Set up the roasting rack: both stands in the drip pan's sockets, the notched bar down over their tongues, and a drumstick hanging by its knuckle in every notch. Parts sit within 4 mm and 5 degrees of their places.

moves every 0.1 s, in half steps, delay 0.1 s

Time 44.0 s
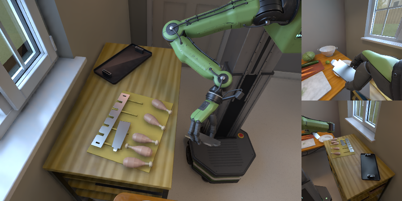C549 R546670351511583445408489463045t514516624i524575625m507577626r490543555e522620447

B482500445
B479501437
R500498504 B477501431
B476501426
B475502421
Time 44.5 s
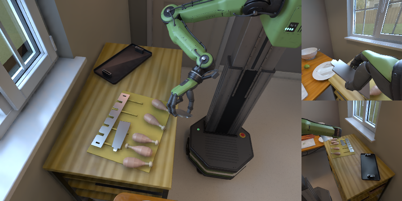C549 R526670384500583444402489483045t514516624i524575625m507577626r490543555e522619482

Rt503520496 B473502416
B472502415
B472502414
B472503413
B472503414
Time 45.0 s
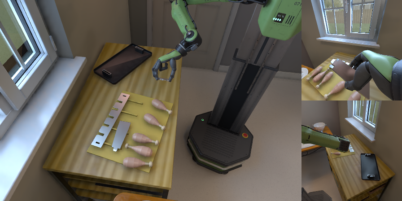C549 R511670436484583446401489512045t516516624i524575626m507577626r490543555e535618531

B472503417
B473503421
B474503424
B476502429
B478502435
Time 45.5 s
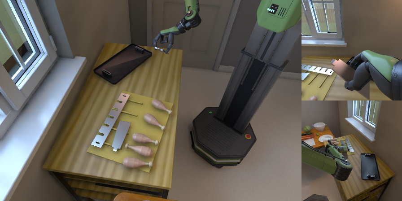C549 R512670492468583454410489542045t516516624i524575626m507577626r490543555e564618575

R500500496 B479502441
B481502448
B484502456
Rt501519497 B487501463
R499500496 B490501471
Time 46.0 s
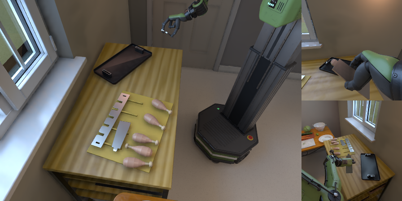C549 R524670530459583462421489560045t516516624i524575626m507577626r490543555e593619600

B492501478
B495501486
R500500496
hold
hold
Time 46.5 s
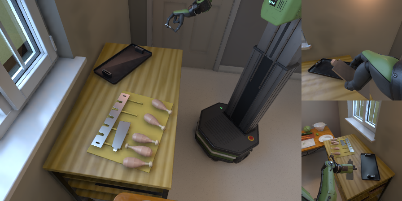C549 R529670542456583465426489566045t516516624i524575626m507577626r490543555e604621606

hold
hold
hold
R502502500 B500500500
R500512498e500512500
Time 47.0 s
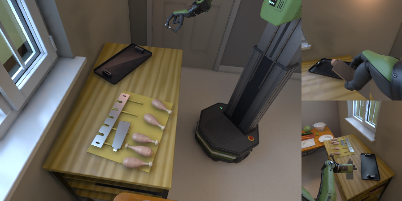C549 R529670541456583465426489566045t516516624i524575626m507577626r490543555e604621606

R500526498e498526500
R500538500e500538500
R502548500e506550499
R502554500e508558497
R502550498e506554497
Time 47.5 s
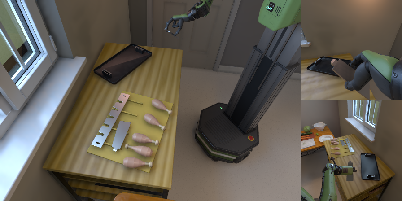C549 R529678541456583465426489566045t516516624i524575626m507577626r490543555e604630606

R502546498e502548498
R502544498e500542500
R502544500e500542500
R502544500e500542500
R502546500e500544500
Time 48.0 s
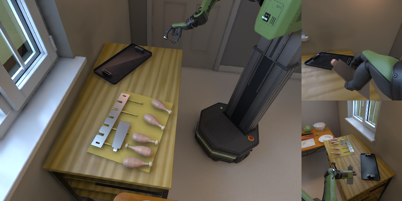C549 R529691541457583465426489566045t516516624i524575626m507577626r490543555e605644605

R502544500e500542500
R502542500t500519496e500542500
R500536498e496534501
R500526498e492522503
R502514500e496510503
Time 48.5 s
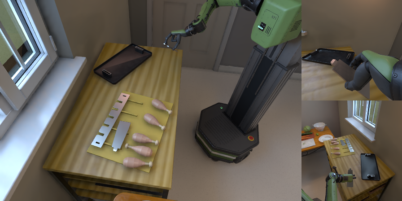C549 R529703541456583465426489566045t515516624i524575626m507577626r490543555e604655606

hold
hold
hold
hold
B500500498
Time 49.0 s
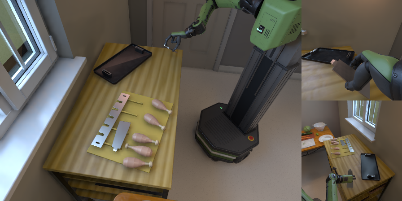C549 R529705541456583465426489566045t514516624i524575626m507577626r490543555e604656606

B500500491
B500500484
B500500484
hold
hold
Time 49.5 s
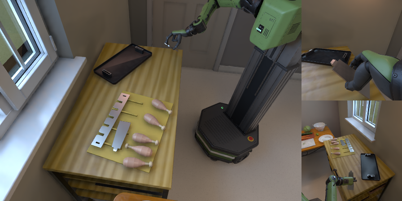C549 R531705547455583467428489569045t514516624i524575626m507577626r490543555e608656608

hold
R482496500496500503500t502519497 B500500500
R459492503491498509500
R433488508484496514500
R410484511476496517500
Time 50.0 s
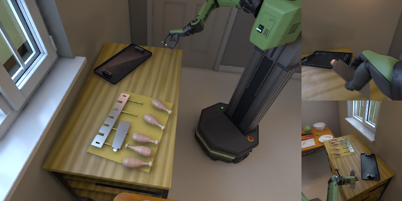C549 R526704547453580464428489569045t515516624i524575626m507577626r490543555e607655608

R402478514471494519500
R403472518471494519500
R406470523471494519500
R412472525469494520500
R420472528469492520500
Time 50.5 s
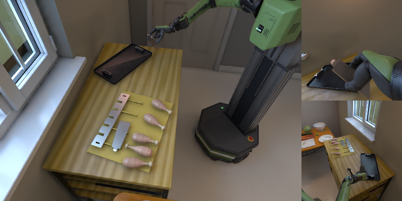C549 R498697551443557441425495566045t515516624i524575626m507577626r490543555e602655607

R428476531469492520500
R435484534469494520500
R445494534469496520500
R456506527473496519500
R467512520478496515500
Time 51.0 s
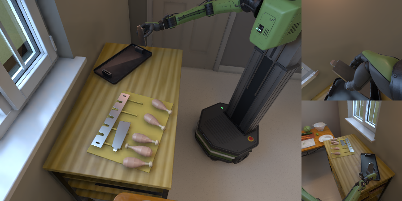C549 R481691559440527424421500562045t515516624i524575626m507577626r490543555e599666599

R480512512485498510500
R489508505491500507500
R496504501
hold
hold
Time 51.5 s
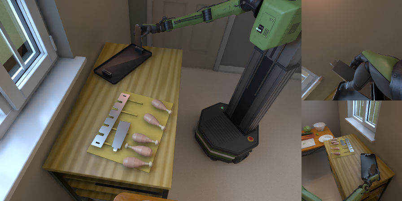C549 R477693562440514421420501560045t515516624i524575626m507577626r490543555e596674592

hold
hold
Rt503520497i499491498m499490497
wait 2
R502502498498500500500
R502508498498498502500
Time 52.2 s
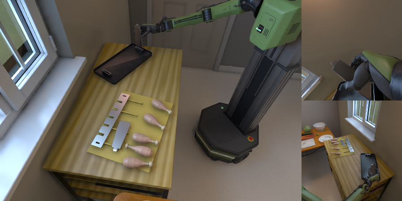C549 R477693562440514421421501561045t516516624i523575625m506576625r490543555e596674592

R502512498
R500514498498500500500
R500514498
R502514500
R502516502500500502500
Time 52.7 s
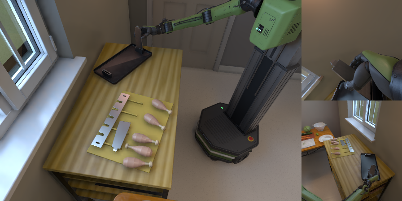C549 R477696561440512421420502560045t516516624i523575625m506576625r490543555e596676590

R502518500t500520497
R502524500
R502524500498500502500
R502520500
R500514500
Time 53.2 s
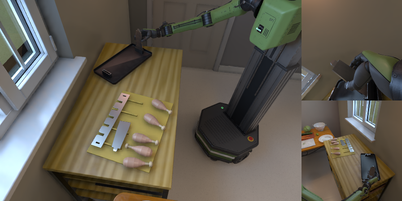C549 R478702562440511421420501560045t514516625i523575625m506576625r490543555e596679586

R500510500
hold
R500502498500500500500
hold
R500502500
hold
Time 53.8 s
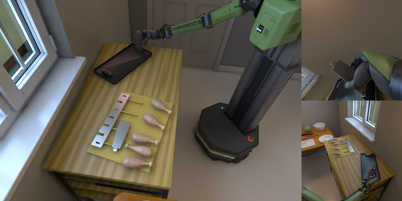C549 R478705562440510421420501560045t515516625i523575625m506577625r490543555e595681585

Rt501515498i500493499m500492498
Rt500505500i500498500m500497500
Rt500499500i500501500m500501500
Rt500498500i499502500m500502500
Rt500497500i500503500m500503500
Rt500496500i500504500m500504500
Rt500492500i500509500m500509500r500498504
Rt500494500m500507500r500497506
Rr500498508
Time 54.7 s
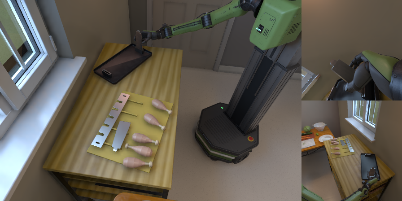C549 R478705562440510421420501560061t515509625i524583625m506585626r490542557e596681585

hold
Rr500500504
Rr500500503
hold
hold
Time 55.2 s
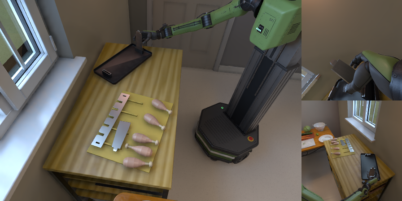C549 R478705562440510421420501560066t515506625i523587625m506587626r490540565e596681585

R502498500
R505496507502500498500
R512494516505500495500
R519490523507500489500
R523488525514500486500
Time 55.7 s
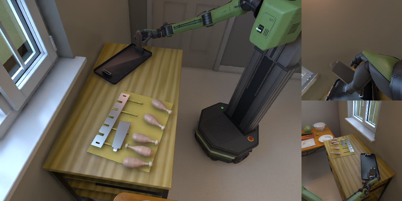C549 R479704563440513421420501560066t515506625i523587625m506587626r490540566e597679587

R523494513520504482500
R522500499525510481500
R521502491527514479500
R524502489527516481500
R528502487526518483500
